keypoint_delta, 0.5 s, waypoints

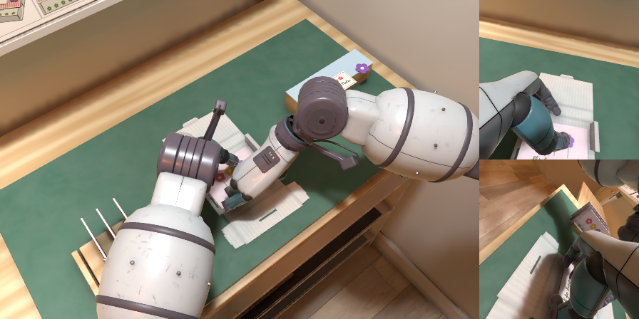R 4 760 405, -17 97 20, -81 -2 -59, 35, tips 21 20 139, 23 96 141, 9 54 93. L -58 739 479, 53 79 31, 80 -35 -49, 22, tips 21 -28 153, 23 -87 155, 9 -55 93. Base. Camera 1579, -2 84 54, 100 2 0

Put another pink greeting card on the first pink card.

R501507501502500501495499496t500498501i499500500m500500500 L499459486487505515491500506t500498500i500502500m500500500 B500500500
